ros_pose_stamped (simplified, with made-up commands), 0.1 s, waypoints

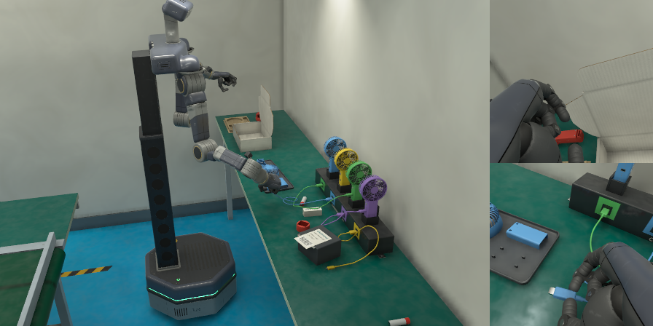R 358 -435 61, -6 45 -89, 99 14 1, 2, tips 18 35 106, 19 58 108, 6 45 63, -10 43 56, -22 41 51. L 351 348 305, 44 -16 -89, -87 -34 -36, 17, tips 17 -25 106, 17 -70 108, 6 -44 74, -10 -41 66, -21 -39 60. Base. Camera -84 -2174 1051, 17 89 -43, 98 -21 -4
right_pose: {position: {x: 0.3583, y: -0.4352, z: 0.0611}, orientation: {x: -0.636, y: -0.736, z: -0.156, w: 0.175}}
right_gripper: {position: 0.0016}
right_thumb: {thumb_x: 0.0177, thumb_y: 0.0346, thumb_z: 0.1062}
right_index: {index_x: 0.0188, index_y: 0.0580, index_z: 0.1078}
right_middle: {middle_x: 0.0062, middle_y: 0.0446, middle_z: 0.0629}
right_ring: {ring_x: -0.0100, ring_y: 0.0433, ring_z: 0.0557}
right_little: {little_x: -0.0217, little_y: 0.0415, little_z: 0.0508}
left_pose: {position: {x: 0.3511, y: 0.3482, z: 0.3051}, orientation: {x: -0.786, y: 0.569, z: -0.231, w: 0.064}}
left_gripper: {position: 0.0170}
left_thumb: {thumb_x: 0.0166, thumb_y: -0.0245, thumb_z: 0.1063}
left_index: {index_x: 0.0169, index_y: -0.0695, index_z: 0.1075}
left_middle: {middle_x: 0.0065, middle_y: -0.0435, middle_z: 0.0743}
left_ring: {ring_x: -0.0097, ring_y: -0.0405, ring_z: 0.0665}
left_little: {little_x: -0.0211, little_y: -0.0389, little_z: 0.0598}
base: {forward: 0.0000, left: 0.0000, turn_left: 0.000}

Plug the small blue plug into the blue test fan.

right_pose: {position: {x: 0.3660, y: -0.4349, z: 0.0782}, orientation: {x: -0.707, y: -0.662, z: -0.184, w: 0.168}}
right_gripper: {position: 0.0000}
right_thumb: {thumb_x: 0.0187, thumb_y: 0.0400, thumb_z: 0.1037}
right_index: {index_x: 0.0196, index_y: 0.0527, index_z: 0.1051}
right_middle: {middle_x: 0.0062, middle_y: 0.0444, middle_z: 0.0630}
right_ring: {ring_x: -0.0102, ring_y: 0.0436, ring_z: 0.0554}
right_little: {little_x: -0.0213, little_y: 0.0415, little_z: 0.0508}
left_pose: {position: {x: 0.3512, y: 0.3488, z: 0.3048}, orientation: {x: -0.788, y: 0.566, z: -0.232, w: 0.066}}
left_gripper: {position: 0.0178}
left_thumb: {thumb_x: 0.0168, thumb_y: -0.0246, thumb_z: 0.1063}
left_index: {index_x: 0.0168, index_y: -0.0698, index_z: 0.1080}
left_middle: {middle_x: 0.0065, middle_y: -0.0439, middle_z: 0.0733}
left_ring: {ring_x: -0.0098, ring_y: -0.0402, ring_z: 0.0658}
left_little: {little_x: -0.0213, little_y: -0.0393, little_z: 0.0595}
base: {forward: -0.0001, left: 0.0006, turn_left: 0.000}
